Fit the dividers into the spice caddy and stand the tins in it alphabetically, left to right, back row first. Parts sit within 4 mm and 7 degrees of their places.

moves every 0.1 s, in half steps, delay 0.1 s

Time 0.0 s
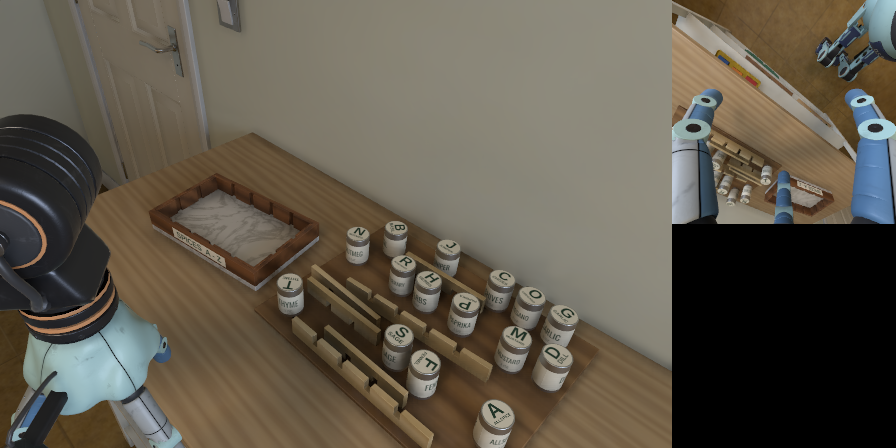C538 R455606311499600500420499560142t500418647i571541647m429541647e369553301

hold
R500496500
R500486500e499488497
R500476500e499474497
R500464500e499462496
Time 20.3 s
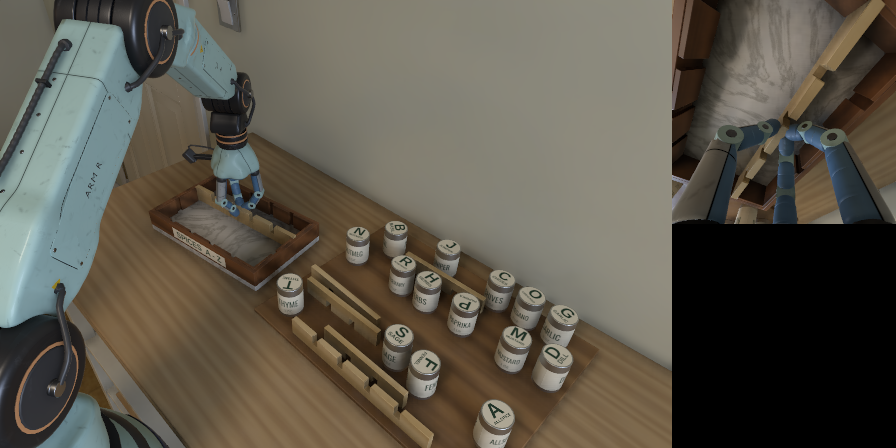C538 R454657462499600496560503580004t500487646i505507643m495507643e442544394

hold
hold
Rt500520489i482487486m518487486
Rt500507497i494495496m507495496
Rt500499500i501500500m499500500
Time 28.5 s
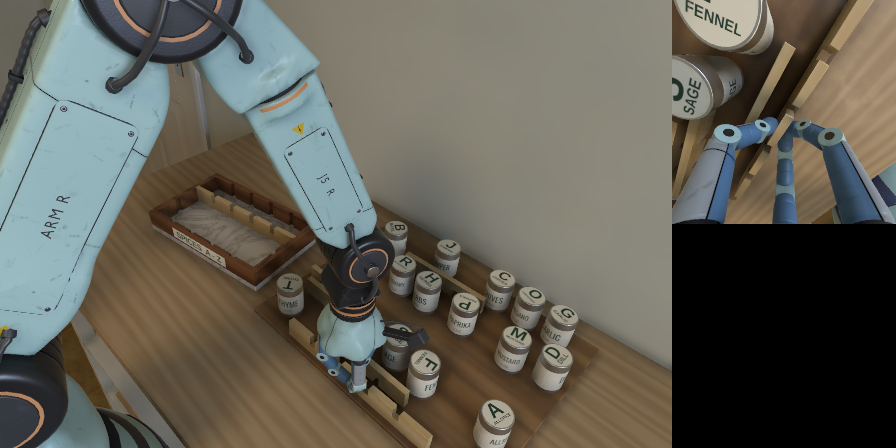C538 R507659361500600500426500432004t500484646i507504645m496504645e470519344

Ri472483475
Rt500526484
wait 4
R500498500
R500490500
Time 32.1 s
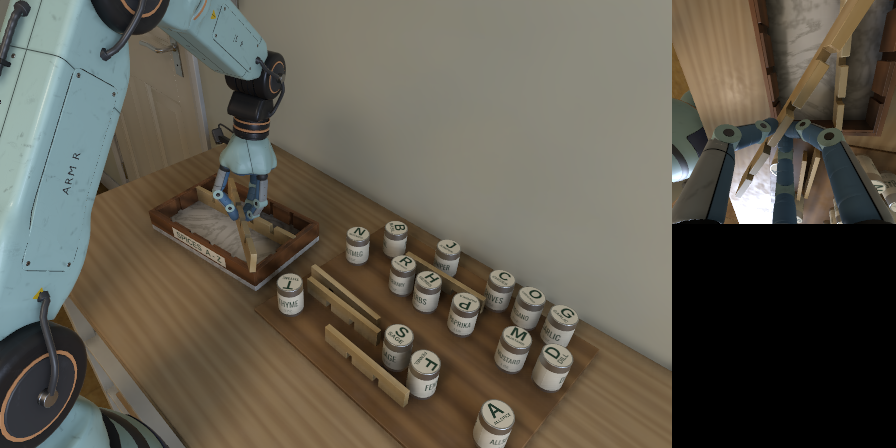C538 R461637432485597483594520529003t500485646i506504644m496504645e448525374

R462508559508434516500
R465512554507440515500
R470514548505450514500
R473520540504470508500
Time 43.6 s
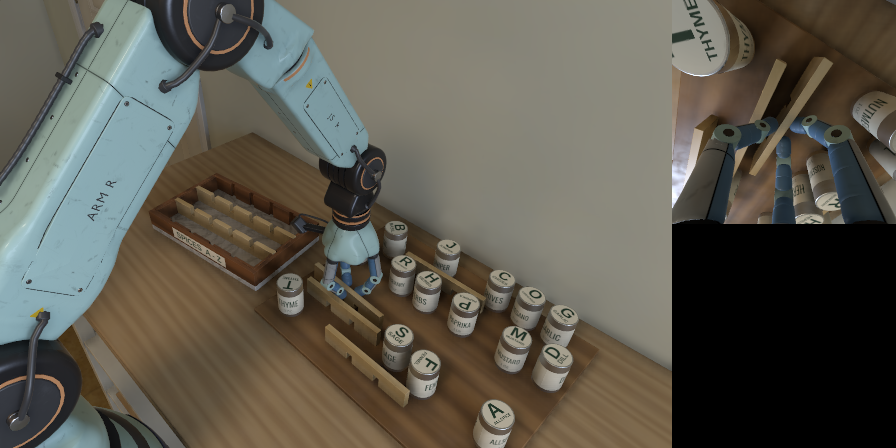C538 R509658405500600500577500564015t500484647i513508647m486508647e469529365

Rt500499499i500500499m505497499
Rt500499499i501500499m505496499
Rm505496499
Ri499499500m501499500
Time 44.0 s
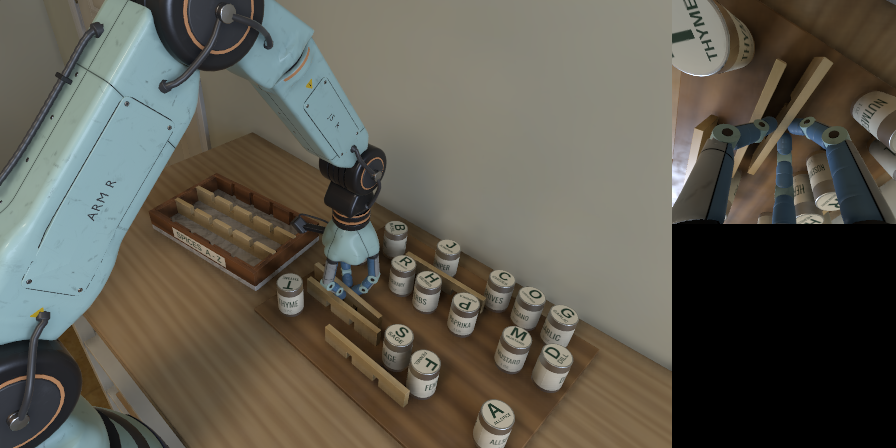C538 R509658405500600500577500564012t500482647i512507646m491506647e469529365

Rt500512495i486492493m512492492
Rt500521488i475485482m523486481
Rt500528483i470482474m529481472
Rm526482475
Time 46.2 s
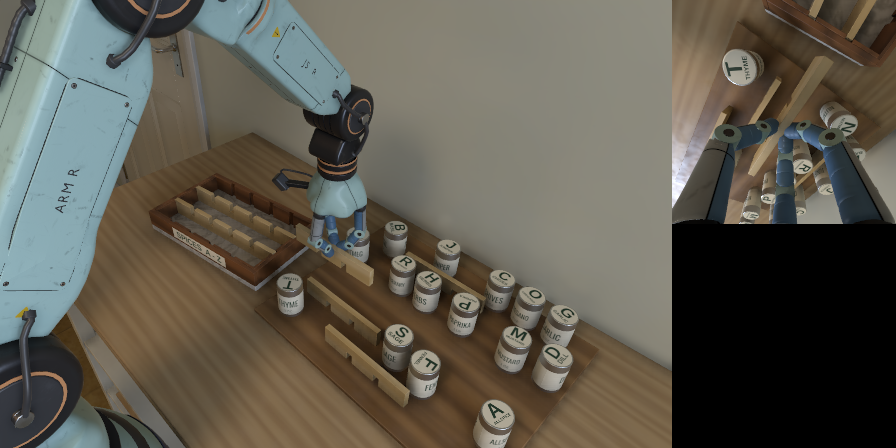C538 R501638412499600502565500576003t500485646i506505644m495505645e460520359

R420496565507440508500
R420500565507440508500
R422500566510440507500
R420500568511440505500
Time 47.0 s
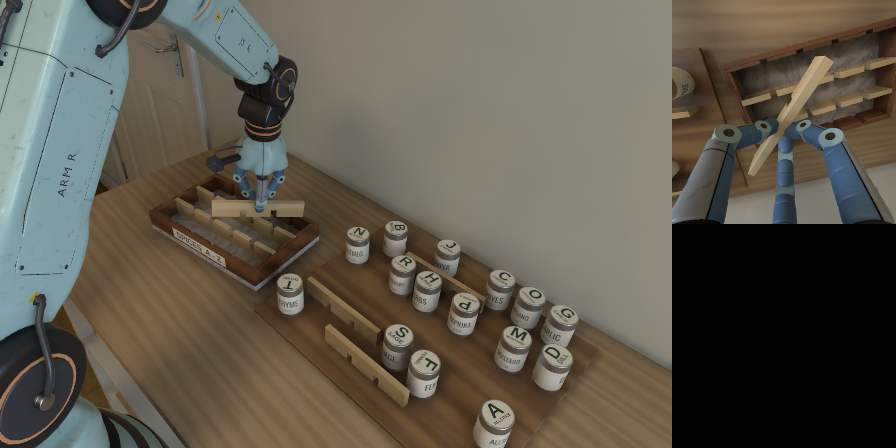C538 R466637442486599509481489598003t500485646i506505644m495505645e449522370

R420502565516442502500
R420504565518442503500
R425508562516444502500
R434512556516450502500
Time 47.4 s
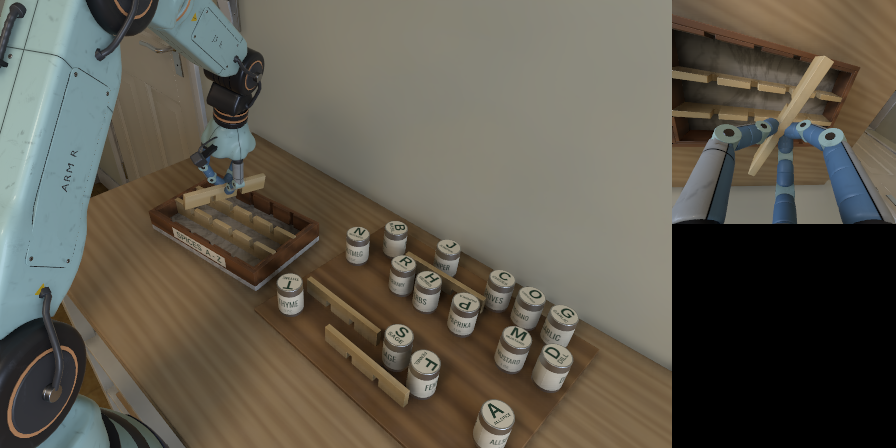C538 R448637456479597512442478578003t500485646i506505644m495505645e444526378

R446518547513464502500
R458524534507482500500
R472526521503494500500
R486522512
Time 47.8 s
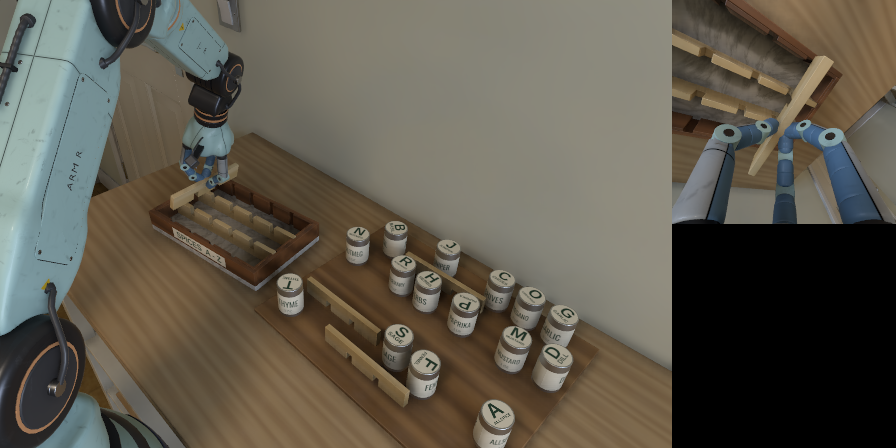C538 R437642466476596514426473561003t500485646i506505644m495505645e440532385

R496514505
R500506500
hold
hold
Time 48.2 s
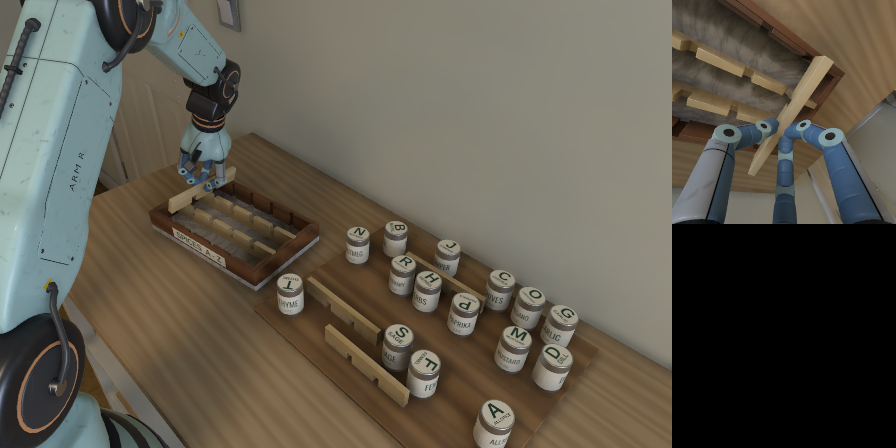C538 R436645467476596514426473561003t500485646i506505644m495505645e440534387

hold
R497506500497500500500
R494512501494500498500
R496514502
R498510503
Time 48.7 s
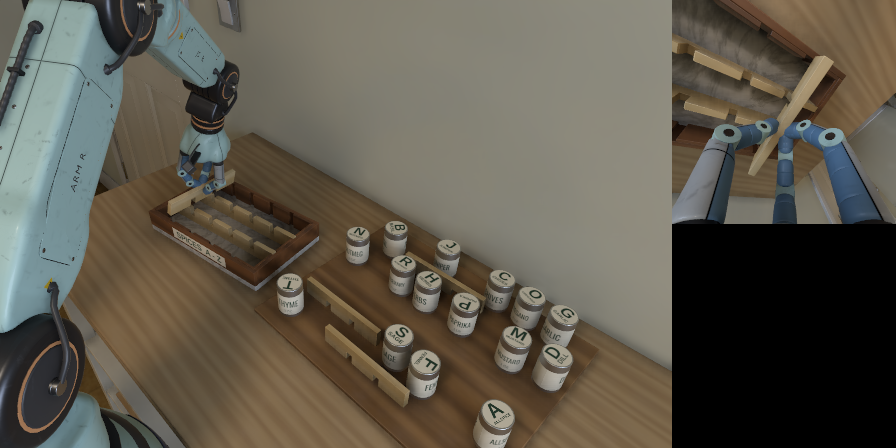C538 R435646467477597512425475562003t500485646i506505644m495505645e439535388

R499510502499500502500
R500508500
R503506500499502502500
R503504500500504500500
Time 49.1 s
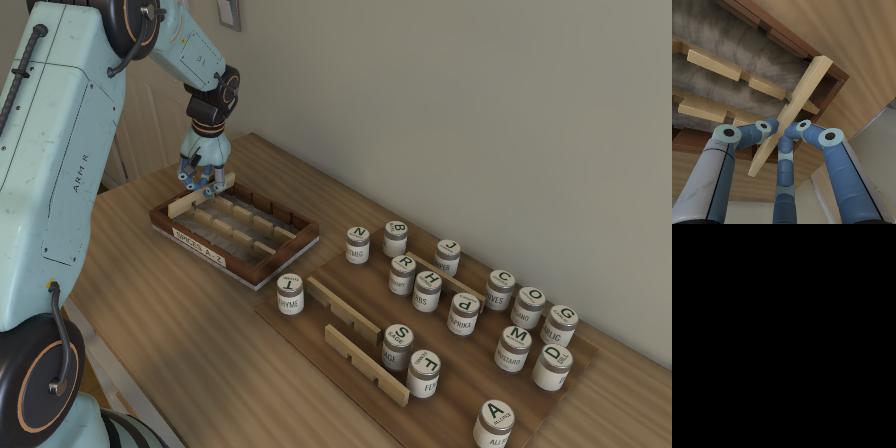C538 R435648467476596511426475562003t500485646i506505644m495505645e439537390

R501502498500504500500
R501502498500504500500
R502502501501502498500
R500502503502500497500
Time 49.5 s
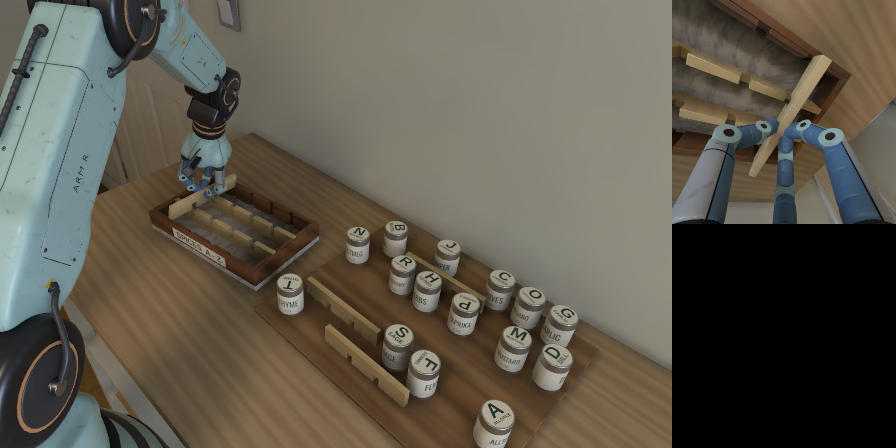C538 R435649467477596512428475564003t500485646i506505644m496505645e440537390

R499504502504498495500
R498504499505498496500
R500504500505498496500
R501506498
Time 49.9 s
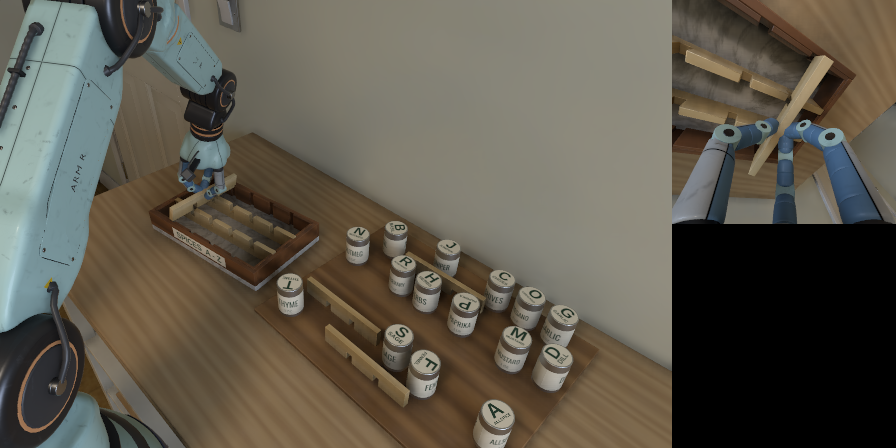C538 R435650467480597515426475562003t500485646i506505644m496505645e439536389

R501506498501496498500
R502506497
R504506495500496500500
R502506497498494499500
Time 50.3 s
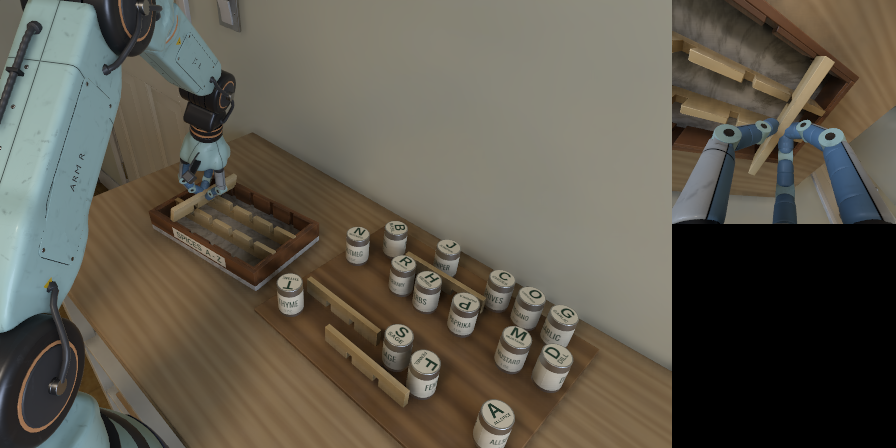C538 R436650467480597515425475561003t500485646i505505644m496505645e439536389

R497504500491496488500
R490506503484500478500
R488510506481502476500
R488510509481504476500
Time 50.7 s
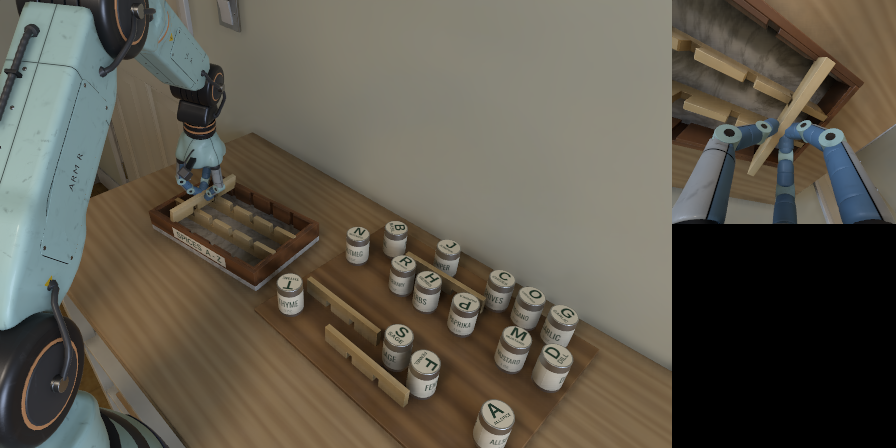C538 R435651467489599507422487561003t500485646i505506644m495505645e436537391

R492508507487504481500
R495508504492502487500
hold
hold
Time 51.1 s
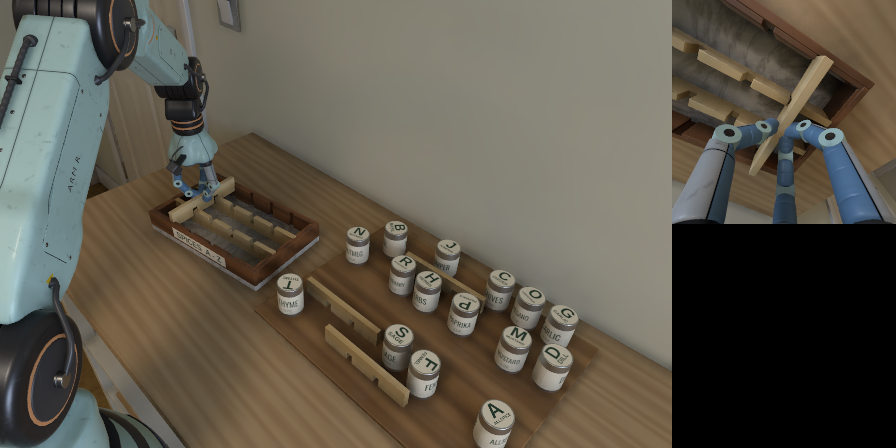C538 R434653468502600498422502563003t500485646i505505644m496505645e431542395

hold
R502504501
R502508501
R500508500
R496506499
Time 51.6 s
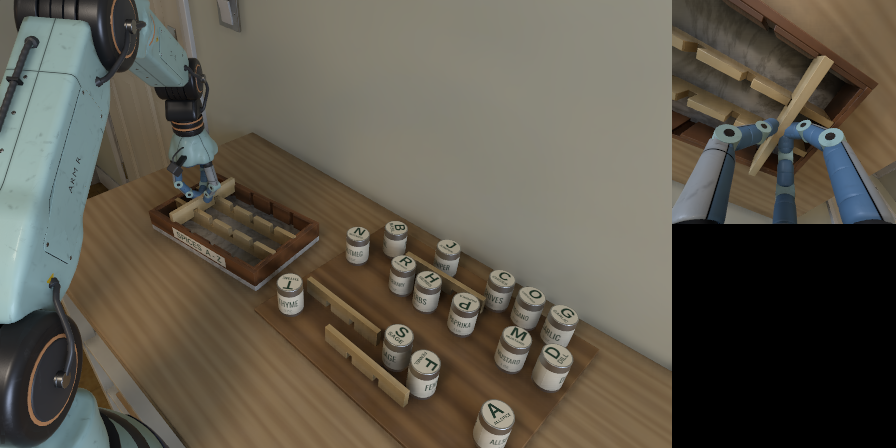C538 R434654468502600498422502563003t500485646i505505644m496505645e431543396

R498508499
R500512500
R500512500
R500508500
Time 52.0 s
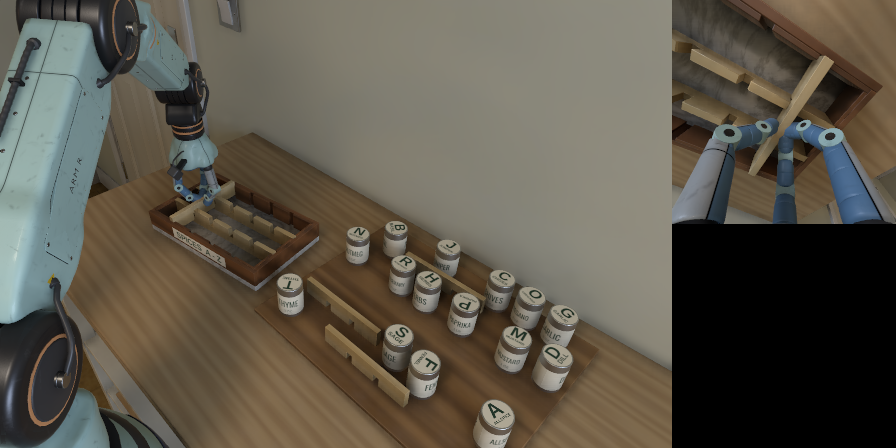C538 R434656468501600498422502563003t500485646i505505644m496505645e431544396

R500506500
R500506500
hold
hold
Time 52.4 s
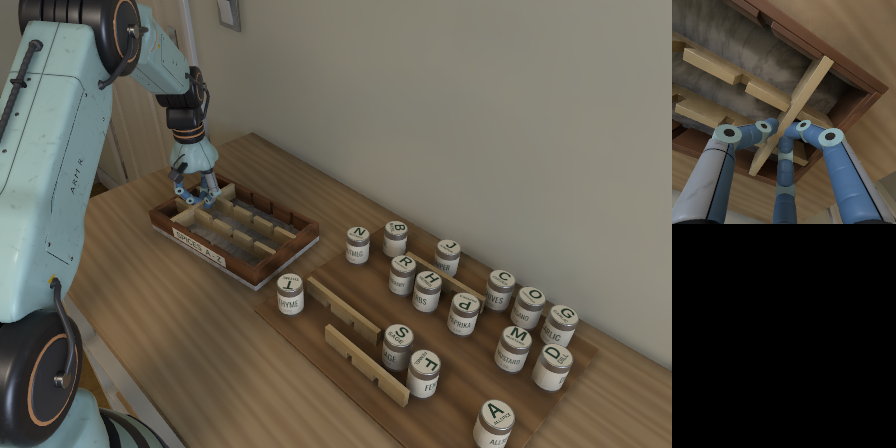C538 R434657468502600498422502563003t500485646i505505644m496505645e431545397

hold
Rt500513493i486491490m515490489
Rt500499500i499500500m501500500
Rt500498500i502501500m498501500
Rt500496500i503502500m497502500
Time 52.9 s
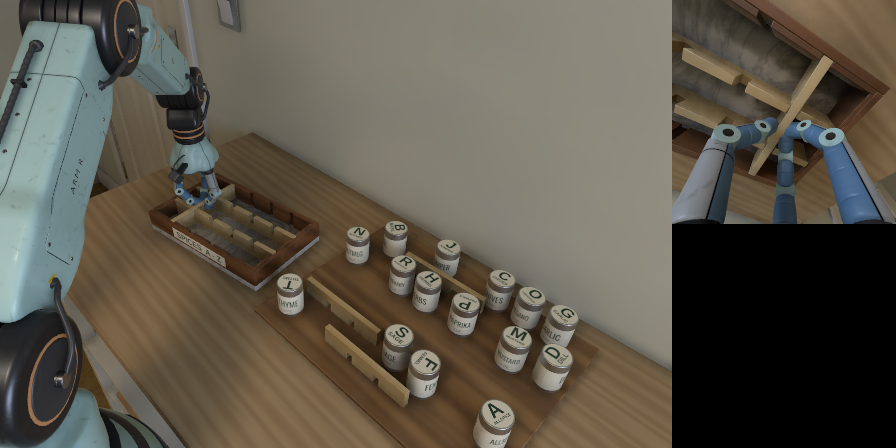C538 R434657468501600498422502563006t500483646i506506645m495506645e431545397

Rt500494500i507504500m491505500
Rt500493500i509504501m490504501
Rt500497501i511504503m488504502
Rt500501501i512504504m487504503
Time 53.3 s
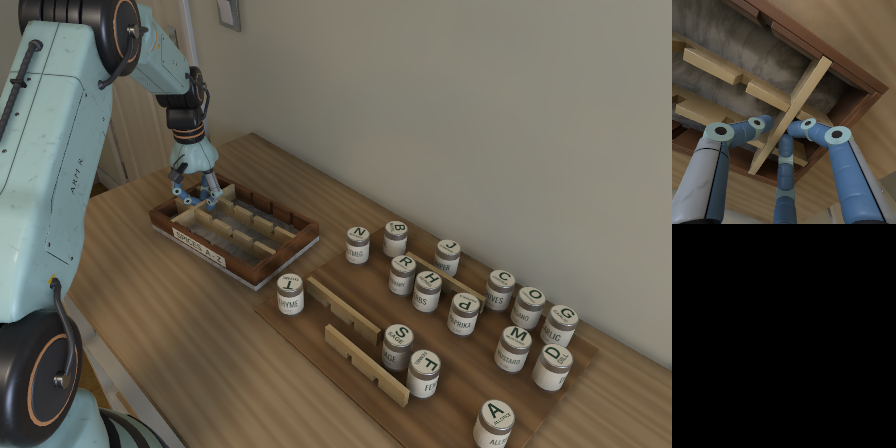C538 R434657468501600499422502563016t500477646i510508643m491508644e431545397

Rt500502500i513504504m486504503
Ri514504504m485504504
R499500502i515504504m484504504
R500492500i515504504m484504504
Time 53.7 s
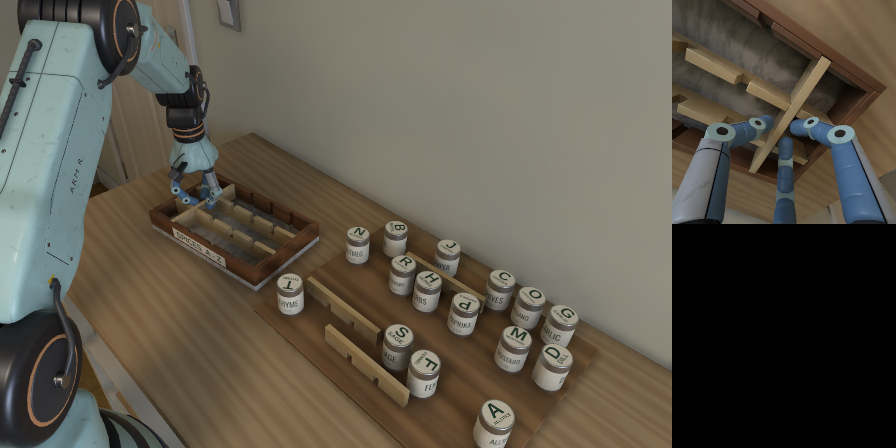C538 R434656468501600499422502563020t500478646i513510644m487510644e431544397

R500478500i515503504m484504504
R500460500i513503504m486503504
R506444495500506500500i511502503
R517438483500518500500i496499499m503499500
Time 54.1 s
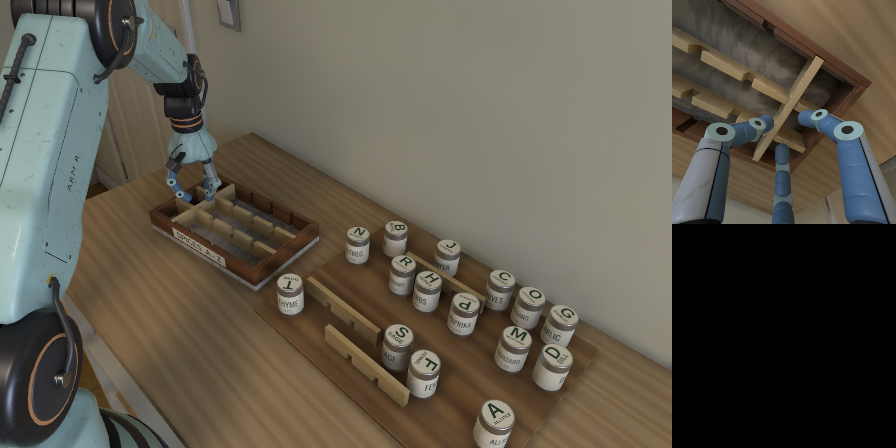C538 R434650468501600499422502563039t500478646i527513649m472513648e431542395

R538446466500532500500i491498498m509498498
R561466443500544500500m510497498
R574486430500550500500i494498499m507498499
R577494425500552500500
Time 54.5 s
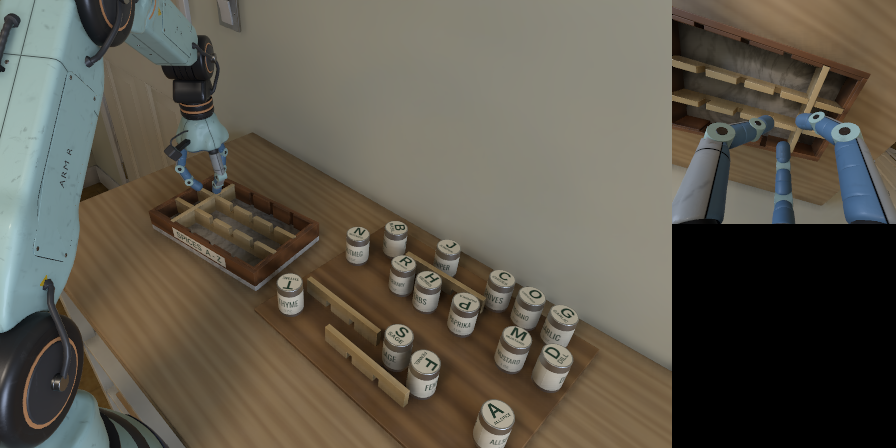C538 R444640458501600499442502581030t500478646i521512647m479511647e435533387

R577498425500552500500
R576500427500552500500
R579500426500554500500
R579500426500554500500
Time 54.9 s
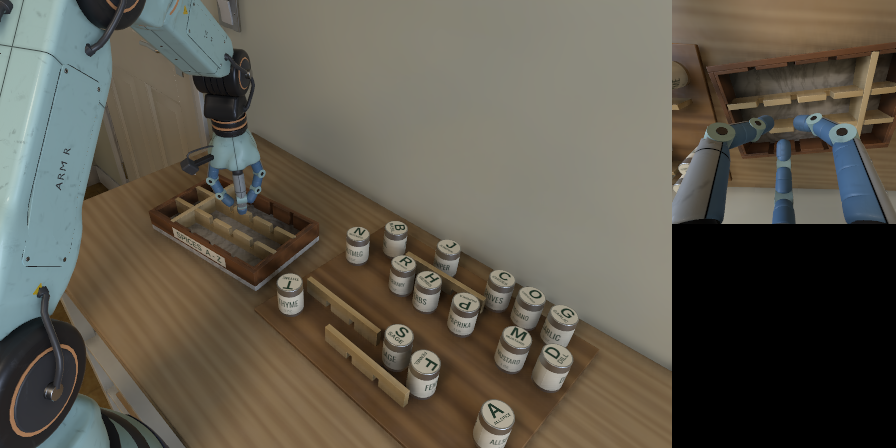C538 R460640442500600499479501598027t500478646i518510647m481511647e442525376

R578500428500552500500
R577502425501552498500
R577500425500552497500
R576500427498552499500
